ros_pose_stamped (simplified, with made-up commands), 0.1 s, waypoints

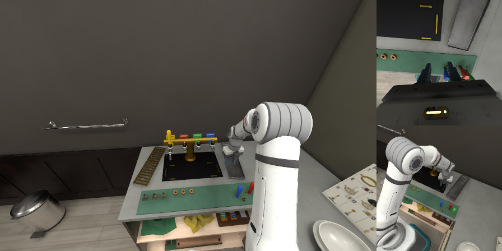R 582 -23 201, 0 1 -100, 37 -93 -1, 41. Base. Camera 13 162 806, 84 11 -53, 13 -99 0
pose: {position: {x: 0.5818, y: -0.0228, z: 0.2015}, orientation: {x: -0.982, y: -0.188, z: -0.002, w: 0.003}}
gripper: {position: 0.0408}
base: {forward: 0.0000, left: 0.0000, turn_left: 0.000}

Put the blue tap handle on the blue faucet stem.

pose: {position: {x: 0.5195, y: -0.0636, z: 0.1695}, orientation: {x: -0.976, y: -0.218, z: 0.000, w: 0.000}}
base: {forward: -0.0002, left: 0.0000, turn_left: 0.000}
